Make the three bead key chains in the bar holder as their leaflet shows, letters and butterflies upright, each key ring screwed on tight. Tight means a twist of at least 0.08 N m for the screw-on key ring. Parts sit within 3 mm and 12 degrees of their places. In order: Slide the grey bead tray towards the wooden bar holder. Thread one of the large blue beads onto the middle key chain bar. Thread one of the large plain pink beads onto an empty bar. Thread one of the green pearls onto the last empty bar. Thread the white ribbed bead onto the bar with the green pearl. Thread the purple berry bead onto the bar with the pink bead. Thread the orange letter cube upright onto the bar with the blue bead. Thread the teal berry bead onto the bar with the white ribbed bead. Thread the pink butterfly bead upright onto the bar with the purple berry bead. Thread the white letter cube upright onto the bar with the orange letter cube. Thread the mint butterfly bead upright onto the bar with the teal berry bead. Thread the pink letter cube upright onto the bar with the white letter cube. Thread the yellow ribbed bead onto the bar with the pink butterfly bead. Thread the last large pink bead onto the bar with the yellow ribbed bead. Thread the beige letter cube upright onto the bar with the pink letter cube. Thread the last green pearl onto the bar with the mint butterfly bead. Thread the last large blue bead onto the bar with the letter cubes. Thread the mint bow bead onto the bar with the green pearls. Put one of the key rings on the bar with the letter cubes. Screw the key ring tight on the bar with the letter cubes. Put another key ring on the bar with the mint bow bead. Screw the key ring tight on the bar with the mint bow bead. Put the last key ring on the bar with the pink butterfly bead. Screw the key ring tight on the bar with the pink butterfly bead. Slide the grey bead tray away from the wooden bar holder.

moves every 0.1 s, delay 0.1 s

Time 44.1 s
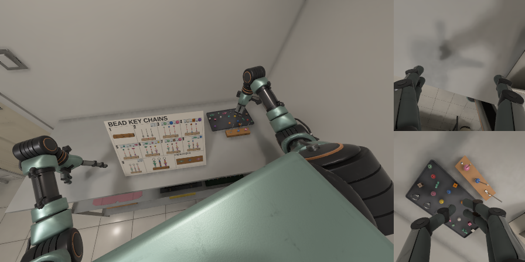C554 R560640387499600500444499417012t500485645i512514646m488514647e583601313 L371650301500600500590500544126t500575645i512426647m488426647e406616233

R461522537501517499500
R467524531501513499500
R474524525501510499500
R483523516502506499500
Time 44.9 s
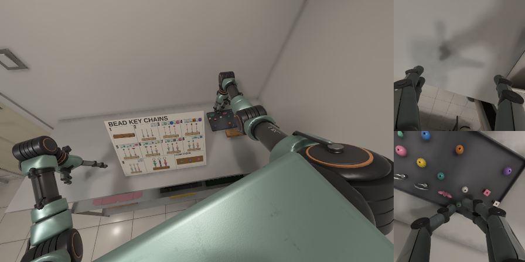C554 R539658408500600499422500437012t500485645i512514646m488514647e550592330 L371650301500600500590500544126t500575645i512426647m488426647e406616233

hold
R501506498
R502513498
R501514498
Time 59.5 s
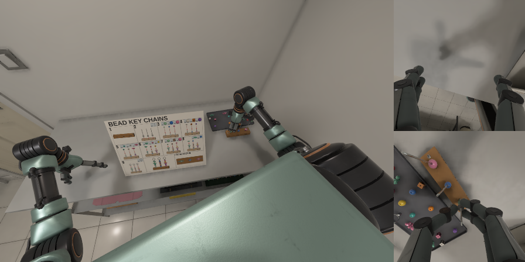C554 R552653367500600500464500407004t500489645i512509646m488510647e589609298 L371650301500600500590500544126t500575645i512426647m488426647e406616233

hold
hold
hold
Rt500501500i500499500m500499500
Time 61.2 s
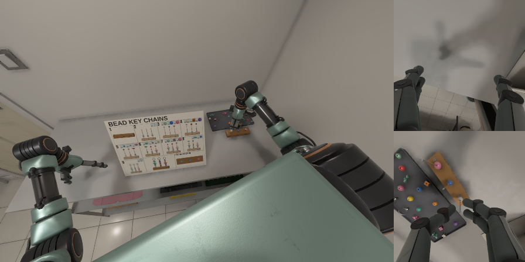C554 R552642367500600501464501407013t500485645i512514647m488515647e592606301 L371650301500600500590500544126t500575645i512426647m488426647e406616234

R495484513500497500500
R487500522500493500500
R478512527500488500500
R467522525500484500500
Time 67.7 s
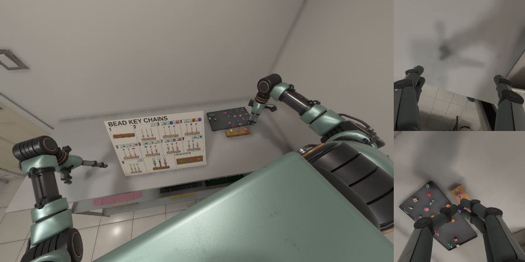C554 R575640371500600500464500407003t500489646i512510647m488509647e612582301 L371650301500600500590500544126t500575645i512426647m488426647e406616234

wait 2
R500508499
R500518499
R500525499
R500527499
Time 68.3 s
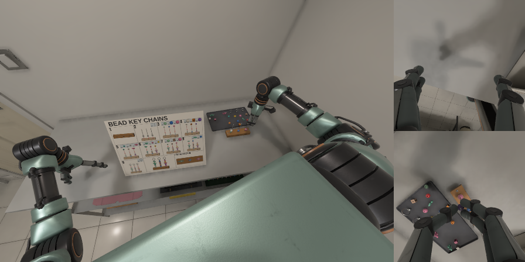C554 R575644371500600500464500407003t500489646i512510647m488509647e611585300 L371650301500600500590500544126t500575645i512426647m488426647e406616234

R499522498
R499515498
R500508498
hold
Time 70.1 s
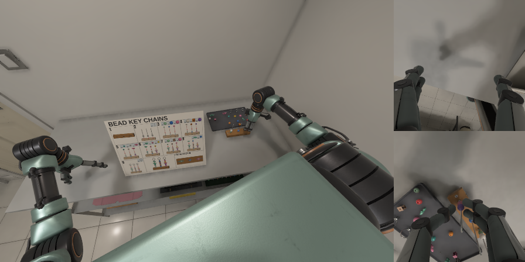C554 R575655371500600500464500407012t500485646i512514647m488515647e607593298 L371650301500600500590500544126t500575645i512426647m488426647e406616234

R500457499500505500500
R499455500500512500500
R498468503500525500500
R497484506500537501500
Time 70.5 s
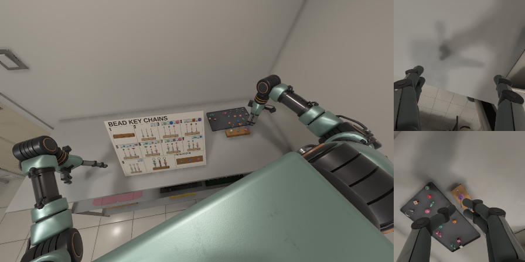C554 R575639372500600500456500410012t500485646i512514647m488515647e612582301 L371650301500600500590500544126t500575645i512426647m488426647e406616234

R497496507500542501500
R497501506500544500500
R496503504500543500500
R496504504500543500500
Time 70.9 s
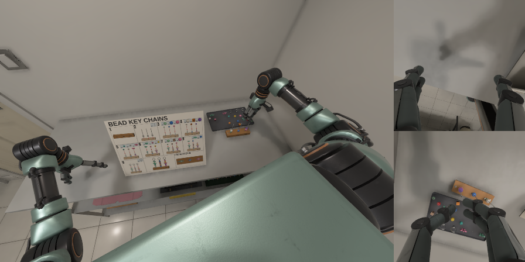C554 R574636375500600500413500450012t500485646i512514647m488515647e609585303 L371650301500600500590500544126t500575645i512426647m488426647e406616233

R497504504500543500500
R498505504500543500500
R498505504500543500500
R498505503500543499500
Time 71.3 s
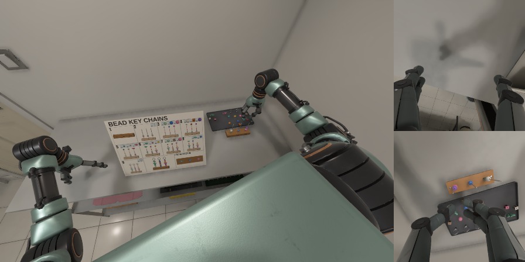C554 R573638377499600500401499514012t500485646i512514647m488515647e605590305 L371650301500600500590500544126t500575645i512426647m488426647e406616234

R498504503500542499500
R497505503500543500500
R498506502501543500500
R498506502501544500500
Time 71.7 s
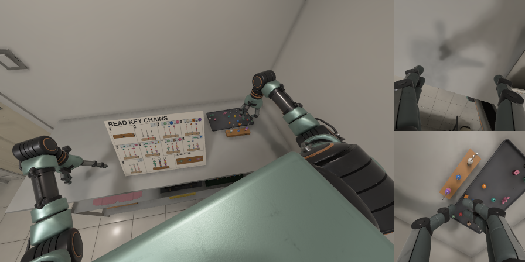C554 R572641379500600499429500570012t500485646i512514647m488515647e601594306 L371650301500600500590500544126t500575645i512426647m488426647e406616233

R499505502500543500500
R498506503500544500500
R498506502500543500500
R498506501500543500500
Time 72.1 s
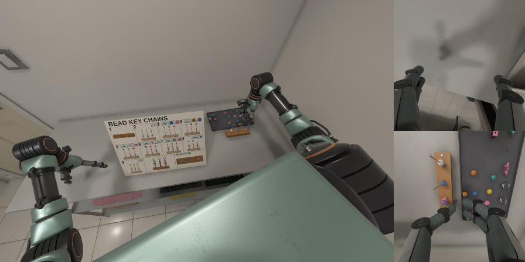C554 R571644381500600500488500599012t500485646i512514647m488515647e598596306 L371650301500600500590500544126t500575645i512426647m488426647e406616233

R498506501501543500500
R499506502501542500500
R499506501500543500500
R499507501500544500500
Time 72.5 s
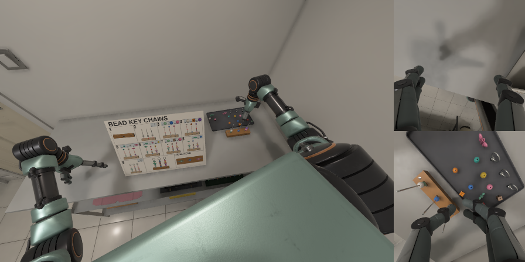C554 R570647382500600500550500587012t500485646i512514647m488515647e595598306 L371650301500600500590500544126t500575645i512426647m488426647e406616233

R499507500500543500500
R499507500500543500500
R499508500500543500500
R499511500500542500500
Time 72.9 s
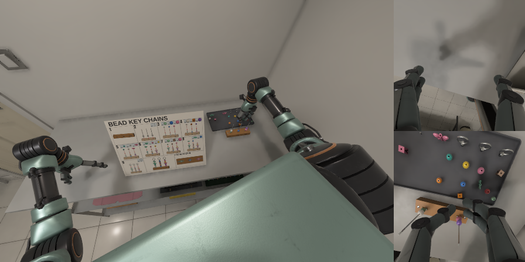C554 R570651383500600500592500539012t500485646i512514647m488515647e593600307 L371650301500600500590500544126t500575645i512426647m488426647e406616233

R500514500500531500500
R500517500500520500500
R499511499500510499500
hold
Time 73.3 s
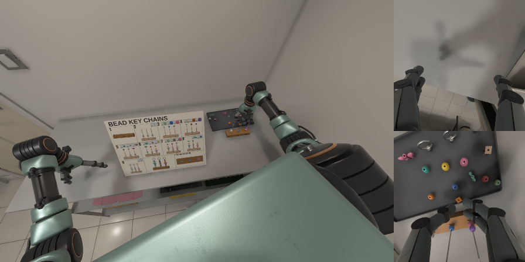C554 R570657383499600500600501491012t500485646i512514647m488515647e590602306 L371650301500600500590500544126t500575645i512426647m488426647e406616233

R500499498501500500500
hold
hold
R499505499500500500500
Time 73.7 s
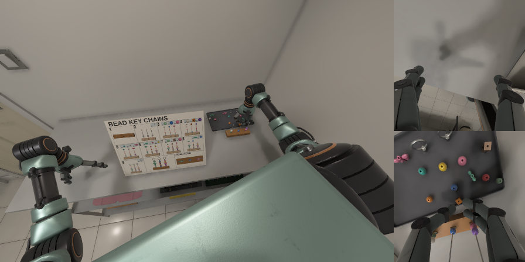C554 R569658383500600500599500489012t500485646i512514647m488515647e590603306 L371650301500600500590500544126t500575645i512426647m488426647e406616233

R498512499
R498513499
R500509499
hold
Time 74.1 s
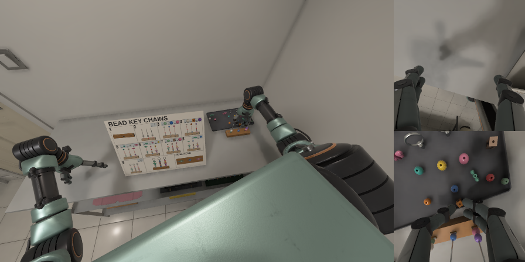C554 R569663383500600500599500488012t500485646i512514647m488515647e588605305 L371650301500600500590500544126t500575645i512426647m488426647e406616233

R500501498
hold
hold
hold
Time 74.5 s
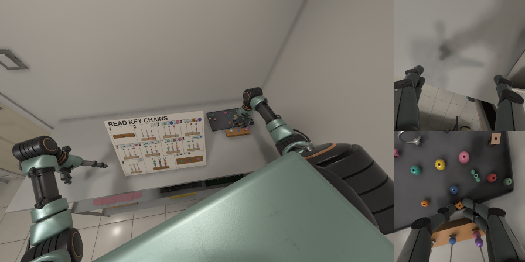C554 R569664383500600500599500489012t500485646i512514647m488515647e588605305 L371650301500600500590500544126t500575645i512426647m488426647e406616233

Rt500506500i500494500m500494500
hold
Rt500506500i500494500m500493500
Rt500501499i500499499m500493499
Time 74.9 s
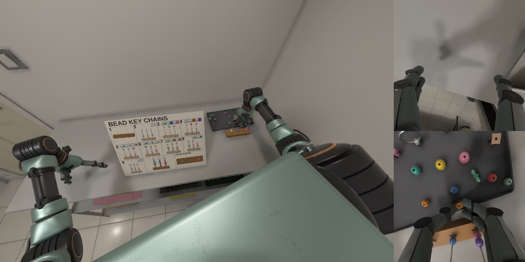C554 R569664383500600500599500489006t500488647i512511648m488510647e588605305 L371650301500600500590500544126t500575645i512426647m488426647e406616233

Rt500505498i500495498m500497499
Rm500499499
R500497499t500506498i500494498
R500488499i500495498
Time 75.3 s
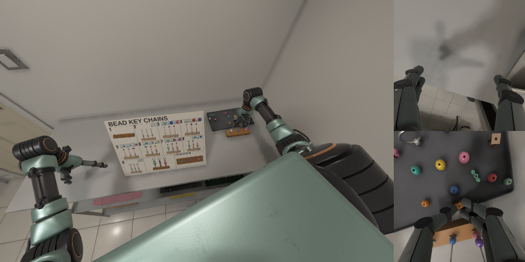C554 R569664383500600500599500488004t500488646i512511647m488507647e588605305 L371650301500600500590500544126t500575645i512426647m488426647e406616233

R500481499m500499499
R501486499
hold
hold
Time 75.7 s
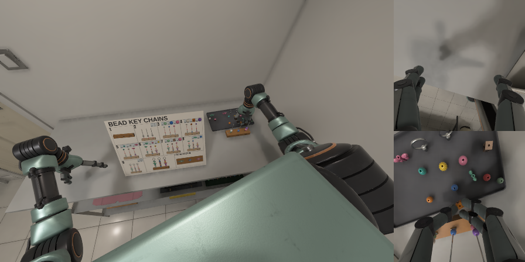C554 R569659383500600500599500488003t500489646i512512648m488506646e590603306 L371650301500600500590500544126t500575645i512426647m488426647e406616234

R499497498500499500500
R499487495500490500500
R499475491500479500500
R499470489500469500500
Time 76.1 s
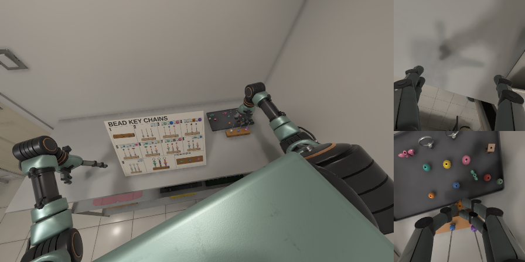C554 R569655382500600500600500499003t500489646i512512648m488506646e591603305 L371650301500600500590500544126t500575645i512426647m488426647e406616233

R498470488500461500500
R498472488500457500500
R498472487500456500500
R497473485499456500500
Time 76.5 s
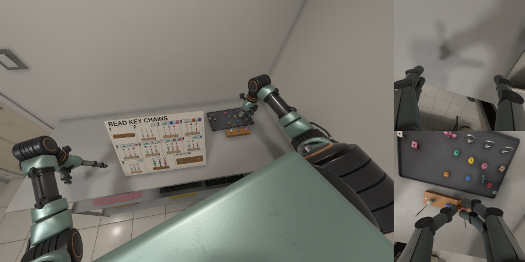C554 R568643377500600501584500555003t500489646i512512648m488506646e598597305 L371650301500600500590500544126t500575645i512426647m488426647e406616233

R497474483499457500500
R497481482500465500500
R497489482500473501500
R498502486499484501500
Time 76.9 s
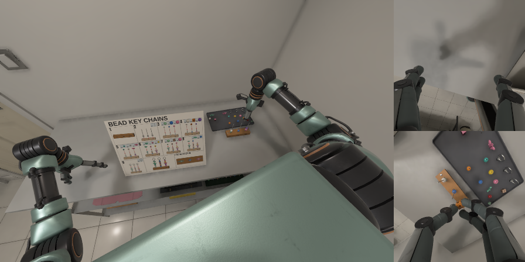C554 R566634370500600501539499592003t500489646i512512648m488506646e607588303 L371650301500600500590500544126t500575645i512426647m488426647e406616233

R499512493499493500500
R500510497500498500500
hold
R500499499
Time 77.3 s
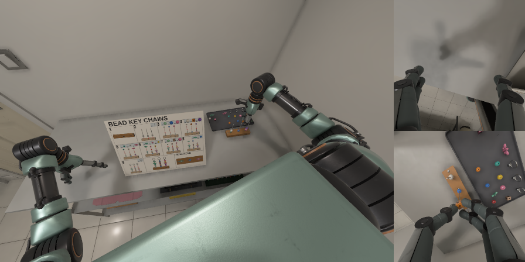C554 R566637368500600500529500596003t500489646i512512648m488506646e609587301 L371650301500600500590500544126t500575645i512426647m488426647e406616233

hold
hold
R497501499
R495503500
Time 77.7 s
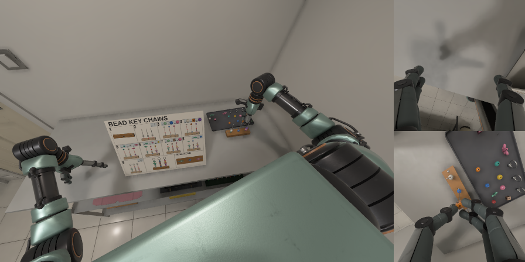C554 R566637368500600500529500596003t500489646i512512648m488506646e609587301 L371650301500600500590500544126t500575645i512426647m488426647e406616234

R496504500
R498504499
hold
hold
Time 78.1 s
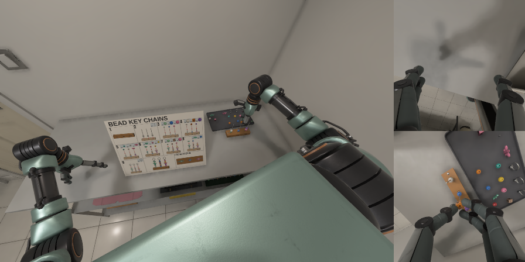C554 R564639368500600500529500596003t500489646i512512648m488506646e606591301 L371650301500600500590500544126t500575645i512426647m488426647e406616233

hold
R500509499
R500519499
R500526498
R500528499
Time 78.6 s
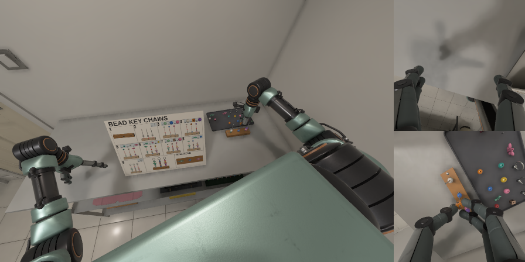C554 R564644368500600500529500596003t500489646i512512648m488506646e605594300 L371650301500600500590500544126t500575645i512426647m488426647e406616234

R500525499
R500517499
R501508498
Rt500503499i500494498
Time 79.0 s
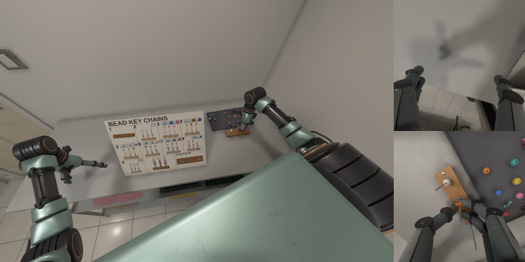C554 R564655368500600500529500596003t500489646i512512648m488506646e601600297 L371650301500600500590500544126t500575645i512426647m488426647e406616233

hold
hold
Rt500503499i500495498
Rt500501500i500498500
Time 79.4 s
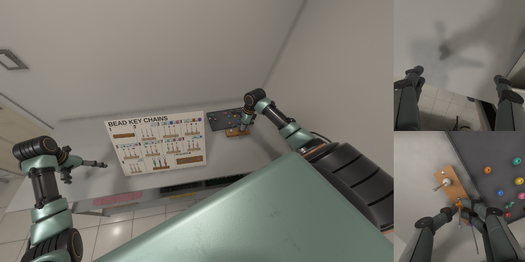C554 R564655368500600500529500596003t500489646i512512647m488506646e601600297 L371650301500600500590500544126t500575645i512426647m488426647e406616234

Rt500499500i500501500m500501500
Rt500498500i500502500m500503500
Rt500497499i500503499m500504500
Rt500496499i500504499m500505500
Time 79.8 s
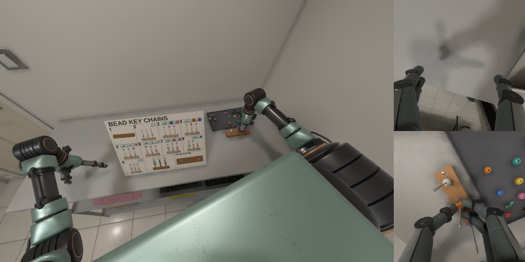C554 R565655368500600500529500596005t500488646i512513648m488507646e601600297 L371650301500600500590500544126t500575645i512426647m488426647e406616234

Rt500496500i500503500m500505501
Rt500498500i500501500
Ri500499500m500503501
hold
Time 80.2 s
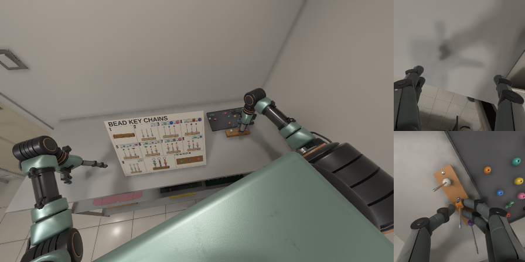C554 R565655368500600500529500596014t500484646i512516647m488513646e601600297 L371650301500600500590500544126t500575645i512426647m488426647e406616234

hold
R500485499
R500470499
R500459499
R499456501500501500500
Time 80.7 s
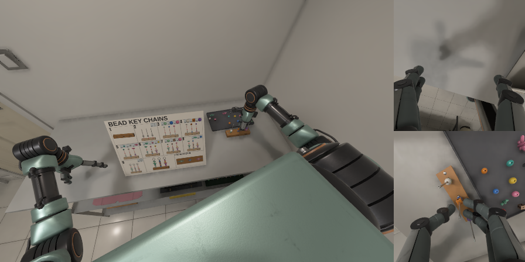C554 R564649368500600500529500596013t500484646i512515647m488514647e603597298 L371650301500600500590500544126t500575645i512426647m488426647e406616233

R497468509500505500500
R494485520500511500500
R489503534500524500500
R485515545500536500500
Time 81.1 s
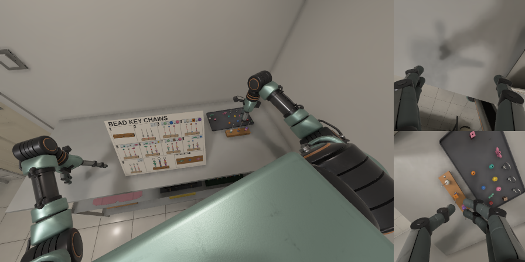C554 R563636373500600501537500593014t500484646i512515647m488514647e601594305 L371650301500600500590500544126t500575645i512426647m488426647e406616234

R484522547500541500500
R484526545500541500500
R486529538501536499500
R489531531501530499500
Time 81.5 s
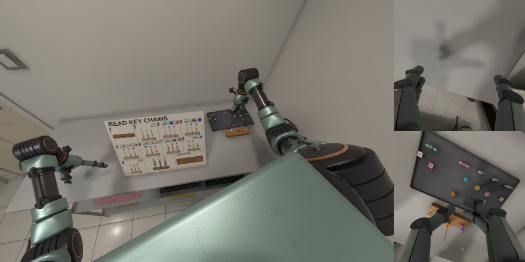C554 R557645392499600499581502558014t500484646i512515647m488514647e576602316 L371650301500600500590500544126t500575645i512426647m488426647e406616233

R494528520501518499500
R498521508502506499500
R499513502502502499500
hold
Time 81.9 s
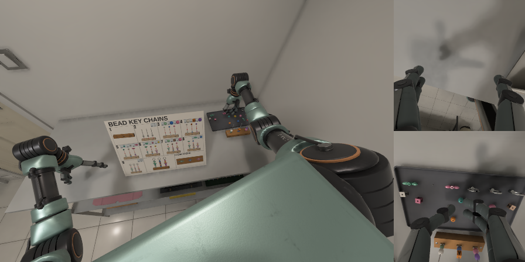C554 R554657402500600499594501533014t500484646i512515647m488514647e565599323 L371650301500600500590500544126t500575645i512426647m488426647e406616233

hold
hold
R501506499
R501513499
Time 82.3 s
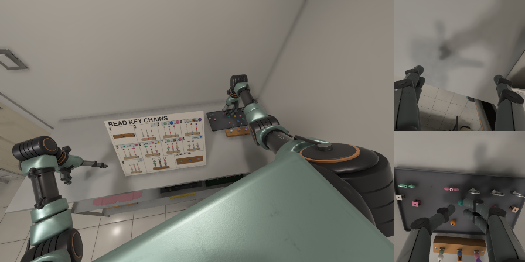C554 R554658402500600500595500532014t500484646i512515647m488514647e564599323 L371650301500600500590500544126t500575645i512426647m488426647e406616233

R501513499
R500510499
R500505498
hold
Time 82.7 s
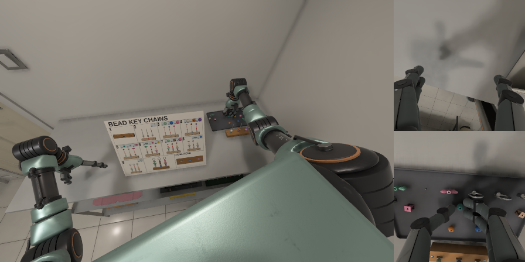C554 R554664402500600500595500532014t500484646i512515647m488514647e563600323 L371650301500600500590500544126t500575645i512426647m488426647e406616233

hold
hold
Rt500505500i500495500m500496500
R500499499t500506500i500494500m500495500
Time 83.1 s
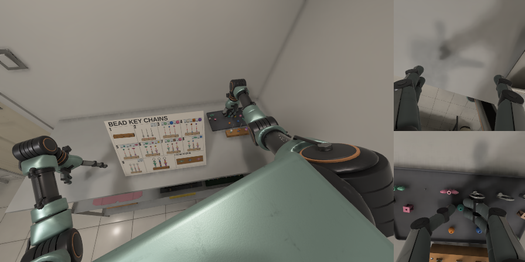C554 R554664402500600500595500532013t500484646i512515647m488514647e563600323 L371650301500600500590500544126t500575645i512426647m488426647e406616233

Ri500494500m500495500
Rt500506500i500493500m500494500
R500499499t500501500i500493500m500494500
Rt500503499i500497499m500498499
